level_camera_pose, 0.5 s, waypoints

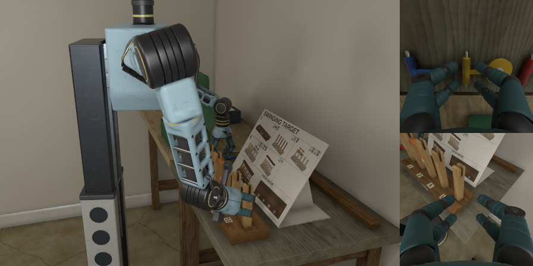R 100 499 852, 45 55 70, 87 -9 -49, 35, tips 19 -26 131, 19 26 131, -19 25 131, -19 -25 131. L 97 639 1532, -1 100 0, -95 -1 -30, 26, tips 18 21 131, 19 -21 131, -19 -21 131, -19 21 131. Base. Camera 669, 0 33 94, 100 0 0
R525625463545555570587491451035t500500500i500500500m500500500r500500500 L524660633499600500405499470026t500500500i500500500m500500500r500500500 B500500500

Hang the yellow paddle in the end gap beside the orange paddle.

Rm500501500r500499500 L524664633500600500405500470025r500499500
